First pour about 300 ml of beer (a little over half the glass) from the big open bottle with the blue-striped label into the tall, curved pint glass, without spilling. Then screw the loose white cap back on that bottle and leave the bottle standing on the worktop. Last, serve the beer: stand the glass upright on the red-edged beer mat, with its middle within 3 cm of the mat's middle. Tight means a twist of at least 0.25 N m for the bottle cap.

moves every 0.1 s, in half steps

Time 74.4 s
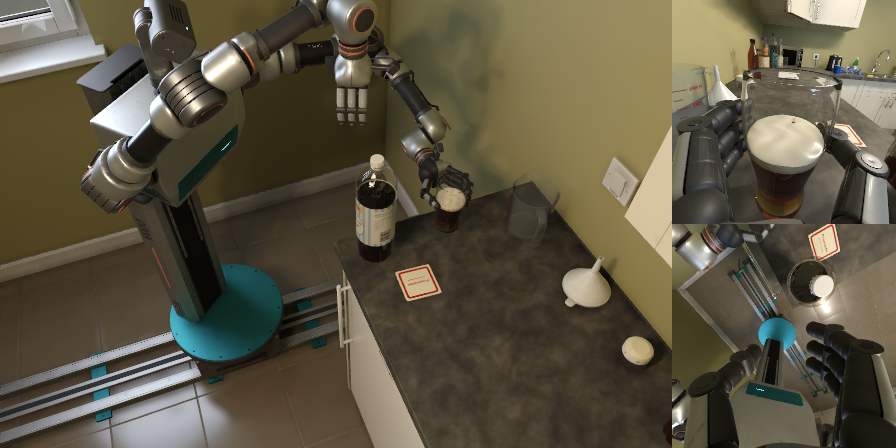C550 R500705509500600500490500401051t500465645i523533647m500534647r477533646e423670480 L564785513532500405405499468070t500547644i523459647m500459647r477462646e510745632

L496466493500502500500i500513498
L489454481502508499500m500512498
L476458457500518500500
L466470432500526500500
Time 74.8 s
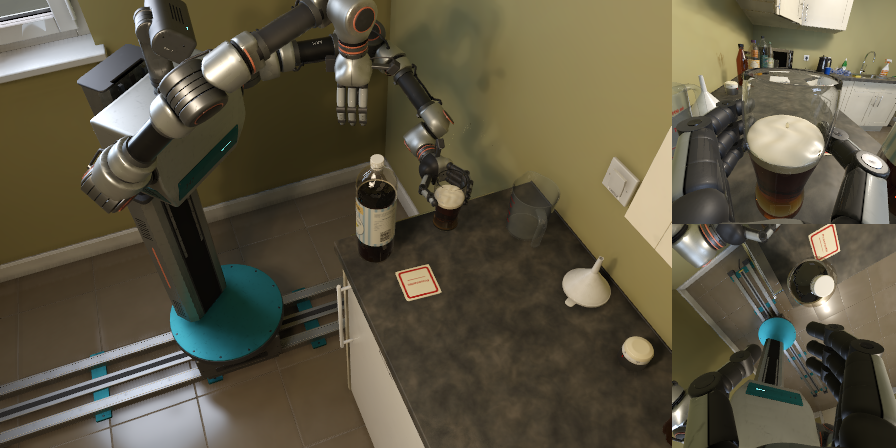C550 R500705510500600500490500401051t500465645i523533647m500534647r477533646e423670480 L561778506523500403403499477070t500548644i523460646m500459647r477462646e512739629

L460484416500530500500
L459490412500532500500
L457494413500534500500
L454494413500534500500
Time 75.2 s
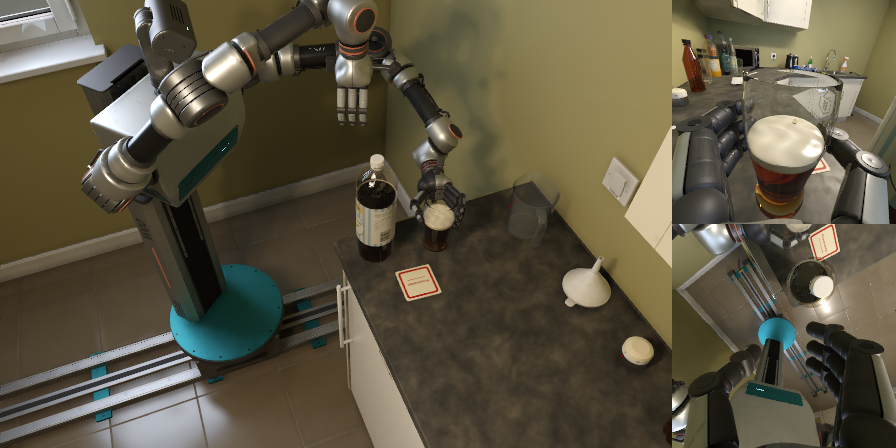C550 R500705509500600500490500401051t500465645i523533647m500534647r477533646e423670480 L551776487498500400400500502070t500548644i523460646m500459647r477462646e515734610

L456496411502532499500
L459496412502532499500
L462506419500528500500
L467516434500524500500
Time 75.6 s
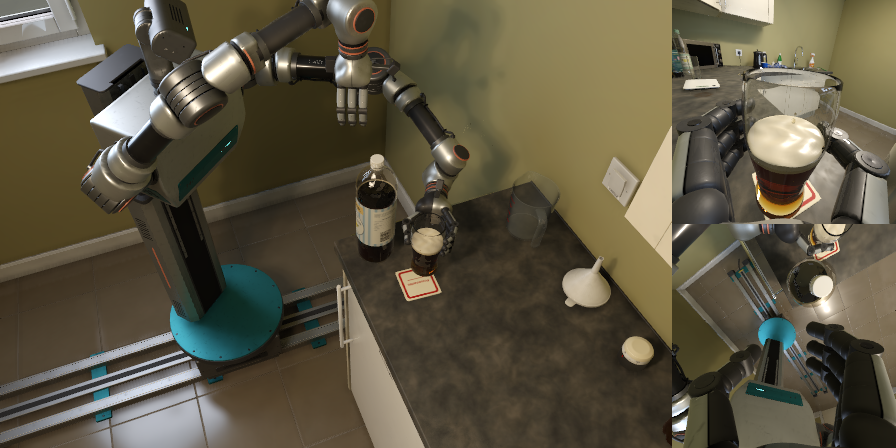C550 R500705509500600500490500401051t500465645i523533647m500534647r477533646e423670480 L542777468475500403403500525070t500548644i523460646m500459647r477462646e515736587

L479526457500516500500
L492528481
L497528497
L498522501
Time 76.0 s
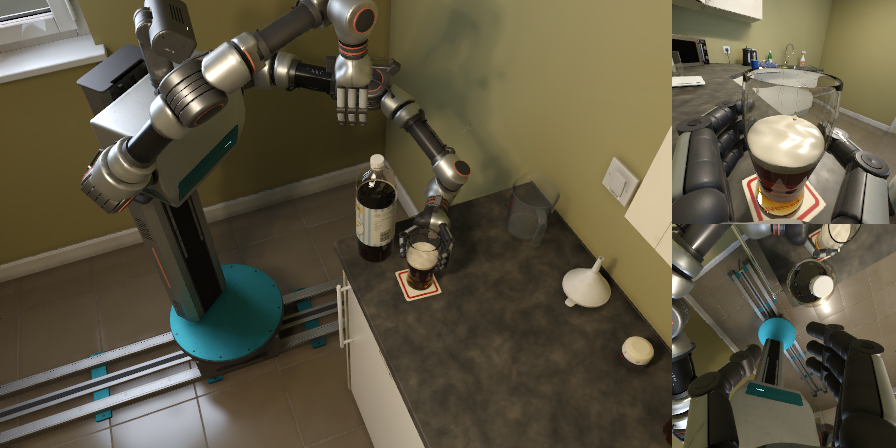C550 R500705509500600500490500401051t500465645i523533647m500534647r477533646e423670480 L540784464470500405405500530070t500548644i523460646m500459647r477462646e513742577

L498512501
hold
hold
hold
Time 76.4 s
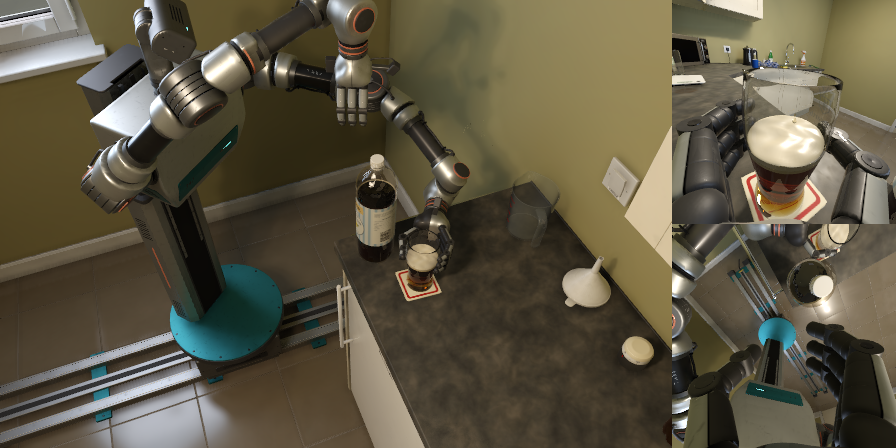C550 R500705509500600500490500401051t500465645i523533647m500534647r477533646e423670480 L540785464470500405405500530070t500548644i523460646m500459647r477462646e513743577

hold
hold
hold
L498498501
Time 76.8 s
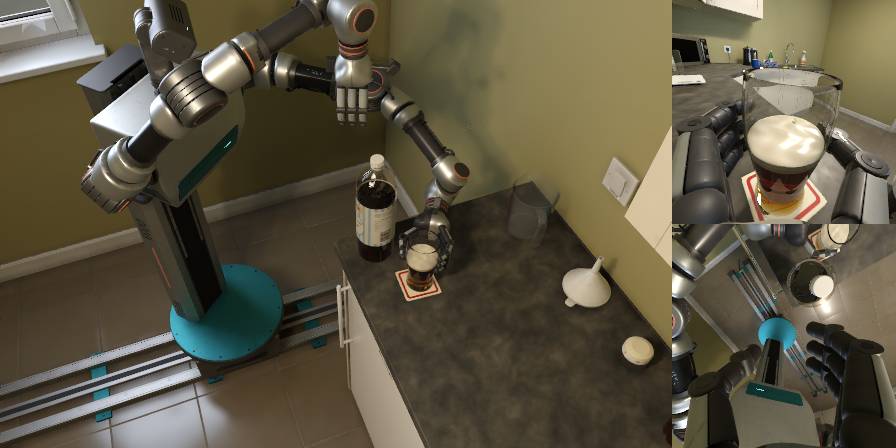C550 R500705509500600500490500401051t500465645i523533647m500534647r477533646e423670480 L540785464470500405405500530070t500548644i523460646m500459647r477462646e513743577

hold
hold
hold
L498500501500502500500t500490500i500507499m500507499r500505499
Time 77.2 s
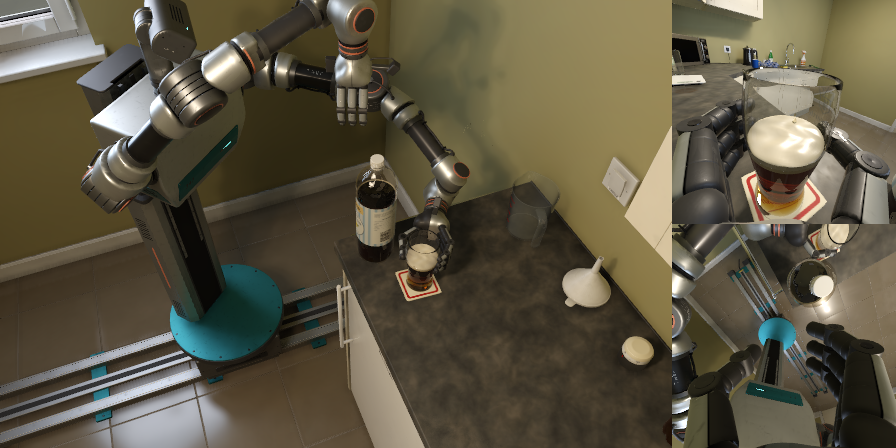C550 R500705509500600500490500401051t500465645i523533647m500534647r477533646e423670480 L540785464470500405405500530070t500548644i523460646m500459647r477462646e513743577

Lt500498500i500501500m500501500r500501500
Lt500501500i500499500m500499500r500499500
Lt500501500i500499500m500499500r500499500
Lt500502500i500499500m500498500r500498500
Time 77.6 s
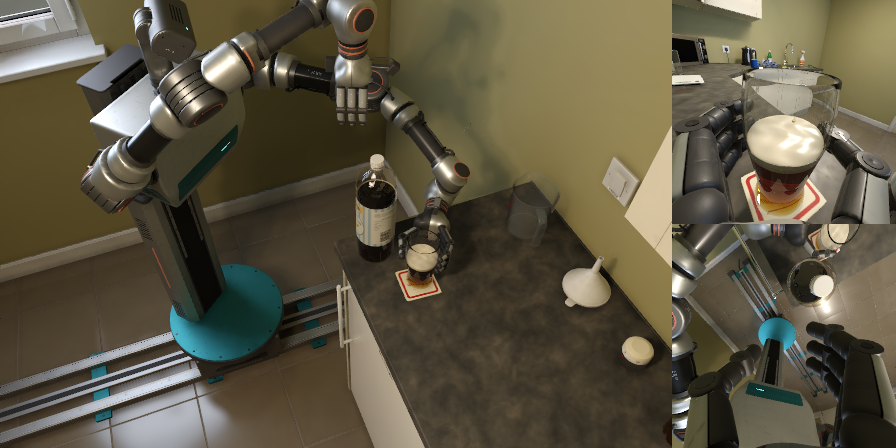C550 R500705509500600500490500401051t500465645i523533647m500534647r477533646e423670480 L539785465469500405405500531075t500550644i523457646m500457647r477460647e513743577

Lt500502500i500498500m500498500r500498500
Lt500507500i500491500m500491500r500489500
R500500500 Lt500512500i500485500m500487500r500484500
L500500500t500513500i500485500m500485500r500482500
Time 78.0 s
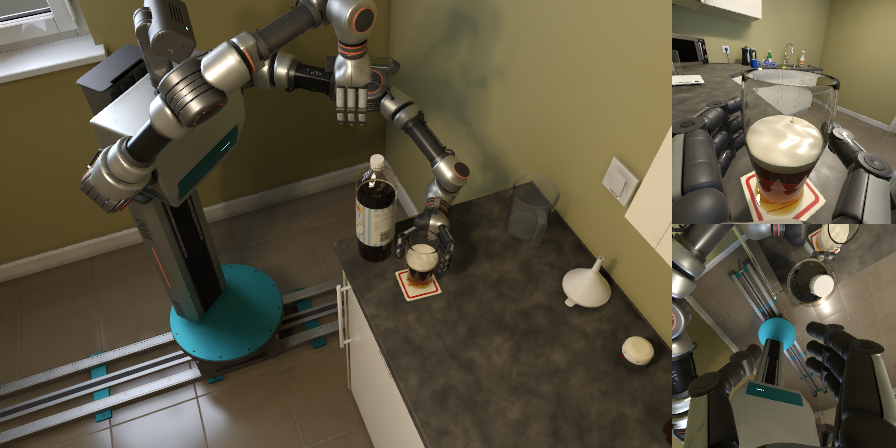C550 R500705509500600500490500401051t500465645i523533647m500534647r477533646e423670480 L539785465469500405405500531093t500557645i523446647m500447647r477448647e513743577

Lt500508500
Lt500503500
hold
hold
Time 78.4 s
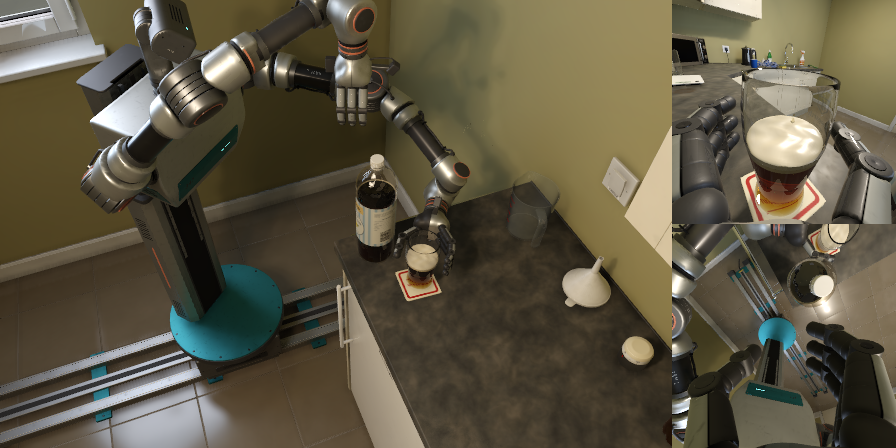C550 R500705509500600500490500401051t500465645i523533647m500534647r477533646e423670480 L539785465469500405405500531104t500562645i523440647m500440647r477440647e513743577

hold
hold
hold
hold
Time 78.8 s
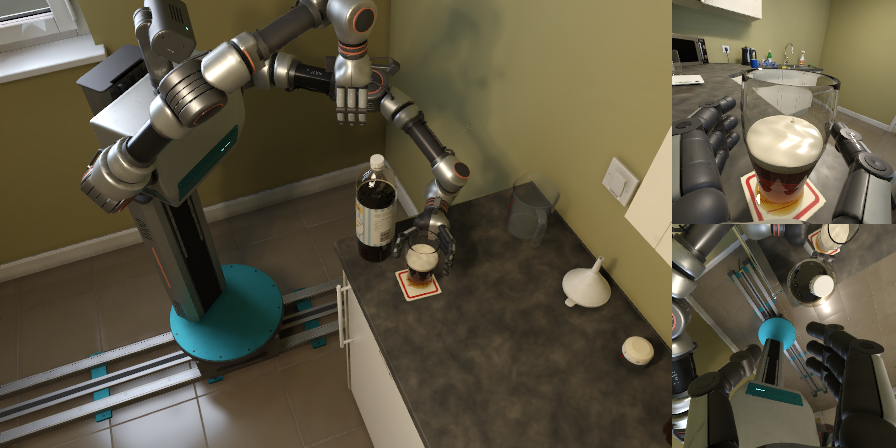C550 R500705509500600500490500401051t500465645i523533647m500534647r477533646e423670480 L539785465469500405405500531105t500562645i523440647m500440647r477440647e513743577

hold
hold
hold
L503500503
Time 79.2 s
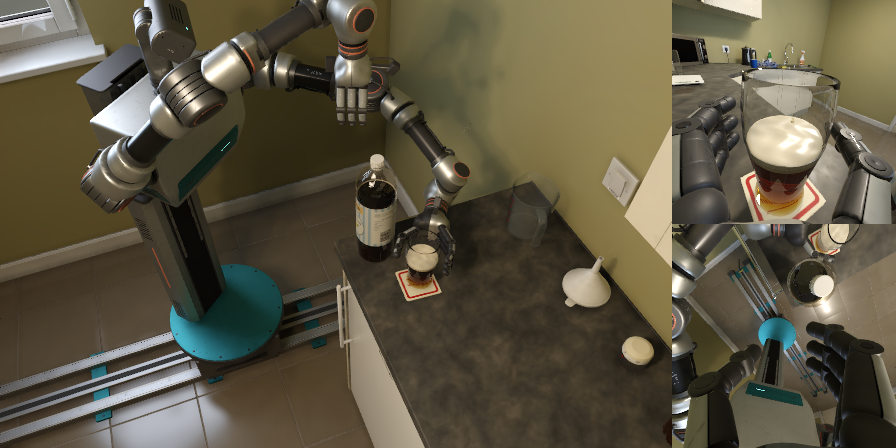C550 R500705509500600500490500401051t500465645i523533647m500534647r477533646e423670480 L539785465469500405405500531105t500562645i523440647m500440647r477440647e513743577

L506500513
L511500528
L516498544
L527492556
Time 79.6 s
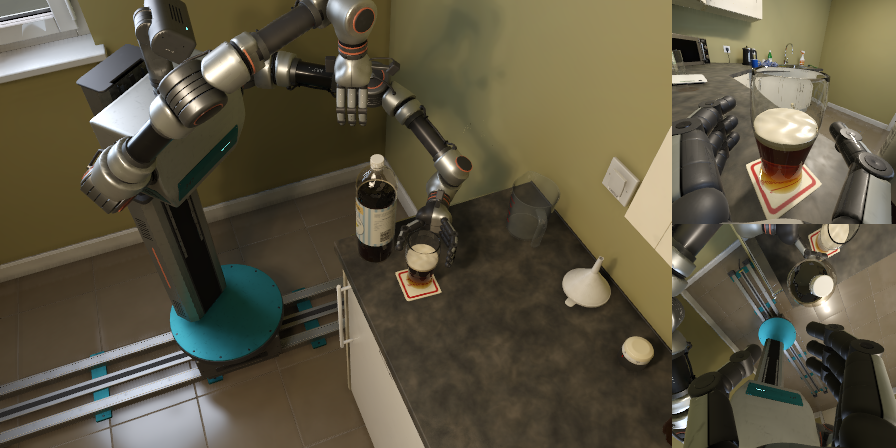C550 R500705509500600500490500401051t500465645i523533647m500534647r477533646e423670480 L542785470469500405405500531105t500562645i523440647m500440647r477440647e514742581

L537484565
L541478567
L539478558
L532482547
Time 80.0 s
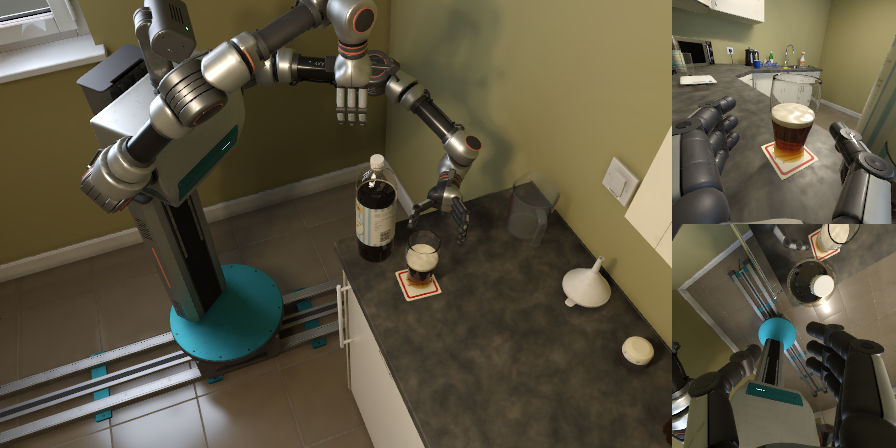C550 R500705509500600500490500401051t500465645i523533647m500534647r477533646e423670480 L551780485469500405405500531105t500562645i523440647m500440647r477440647e515740590

L524486532
L514492520500500500500
L506496508
hold
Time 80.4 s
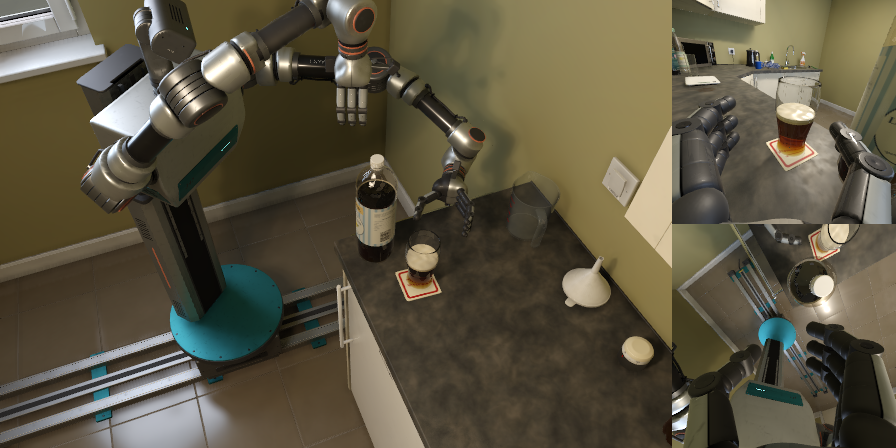C550 R500705509500600500490500401051t500465645i523533647m500534647r477533646e423670480 L554779489470500405405500530105t500562645i523440647m500440647r477440647e515739592

hold
hold
hold
hold
